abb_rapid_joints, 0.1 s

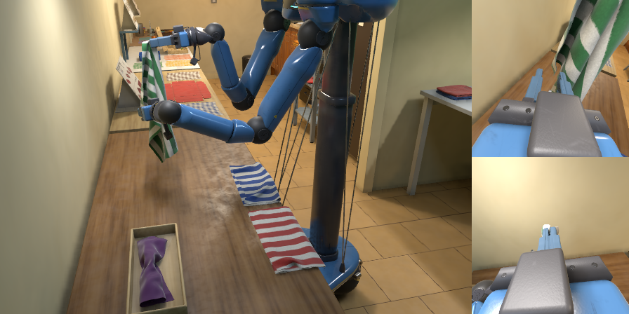R joints -35 32 127 -36 -79 12, 604 0 1323, 99 0 -10, 0 -100 0, 2. L joints 6 27 89 70 -82 -62, 657 63 1090, 36 -90 -24, -93 -37 0, 32. Torso joints 688. Base. Camera 602 1481 1540, -17 -89 -42, -98 20 -2
T_ROB_R: MoveAbsJ [-35.4,31.7,127.2,-35.9,-78.5,12.1], vmax, fine, tool0;
T_ROB_R: g_MoveTo 2.5;
T_ROB_L: MoveAbsJ [5.5,26.5,88.6,70.1,-81.6,-61.5], vmax, fine, tool0;
T_ROB_L: g_MoveTo 31.9;
Set_torso [687.6];
Set_base [0.0,0.0,0.0];

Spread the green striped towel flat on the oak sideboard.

T_ROB_R: MoveAbsJ [-35.4,31.7,127.2,-36.0,-78.5,12.2], vmax, fine, tool0;
T_ROB_R: g_MoveTo 2.1;
T_ROB_L: MoveAbsJ [4.0,27.1,87.4,69.5,-80.1,-61.7], vmax, fine, tool0;
